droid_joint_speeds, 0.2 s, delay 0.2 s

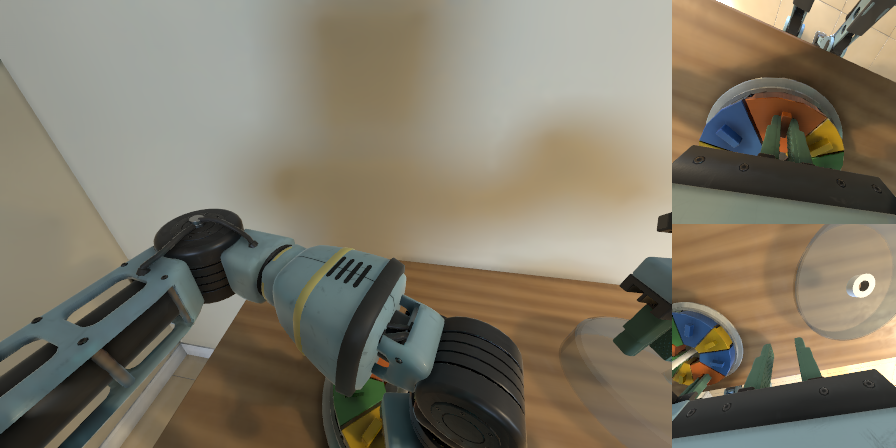R joints 121 70 -76 118 -77 108 51, 399 -348 199, 1 -1 -100, -1 -100 1, 31. L joints 114 -1 -92 113 91 -88 -59, 286 -78 67, 0 0 -100, -12 99 0, 11. Torso joints 442. Base. Camera 182 14 476, 84 13 -53, 15 -99 0

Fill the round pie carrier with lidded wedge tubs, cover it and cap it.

[0.00, 0.00, 0.00, 0.00, 0.00, 0.00, 0.00, 0.72, -0.01, 0.01, 0.01, 0.00, 0.01, 0.00, -0.01, 0.72, 0.000, 0.000, 0.000, 0.00]
